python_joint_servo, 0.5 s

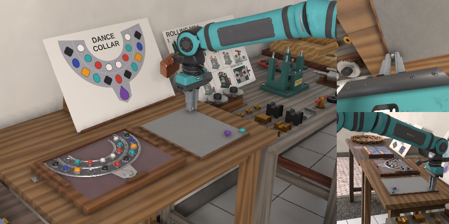R joints 8 14 95 0 71 12, 781 -98 843, 0 0 -100, 34 94 0, 12. Camera 255 1126 1450, 40 -81 -43, -89 -45 1
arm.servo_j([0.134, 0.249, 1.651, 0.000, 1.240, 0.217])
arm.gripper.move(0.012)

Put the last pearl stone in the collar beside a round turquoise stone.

arm.servo_j([0.135, 0.240, 1.625, 0.000, 1.274, 0.216])
arm.gripper.move(0.000)
